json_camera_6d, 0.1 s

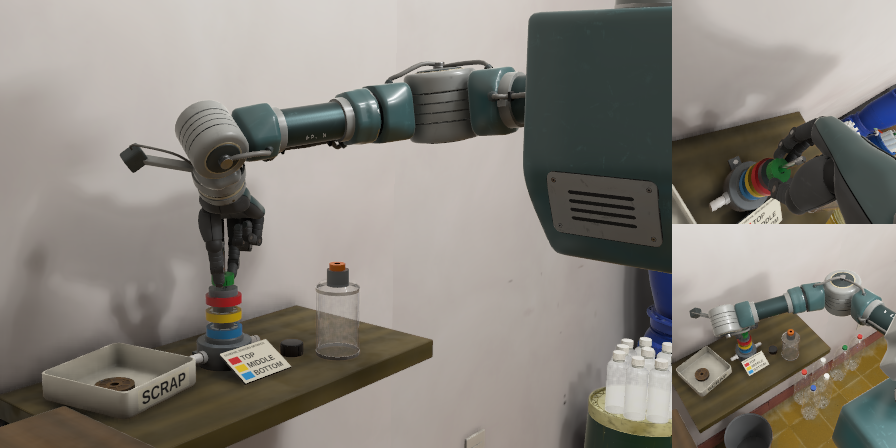R -153 65 1185, 0 97 23, 8 -23 97, 21, tips 16 31 124, 24 67 125, 6 67 125, -10 43 56, -22 42 51. Base. Camera 412, 0 -98 -19
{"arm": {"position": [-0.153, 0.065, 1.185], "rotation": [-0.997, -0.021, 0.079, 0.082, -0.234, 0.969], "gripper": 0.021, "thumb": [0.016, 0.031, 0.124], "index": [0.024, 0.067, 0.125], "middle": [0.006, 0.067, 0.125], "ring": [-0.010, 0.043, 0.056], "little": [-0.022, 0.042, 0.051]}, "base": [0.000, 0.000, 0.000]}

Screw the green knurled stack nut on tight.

{"arm": {"position": [-0.152, 0.061, 1.184], "rotation": [-0.997, -0.021, 0.078, 0.081, -0.230, 0.970], "gripper": 0.006, "thumb": [0.018, 0.048, 0.118], "index": [0.023, 0.057, 0.122], "middle": [0.006, 0.057, 0.121], "ring": [-0.011, 0.043, 0.056], "little": [-0.021, 0.041, 0.051]}, "base": [0.000, 0.000, 0.001]}
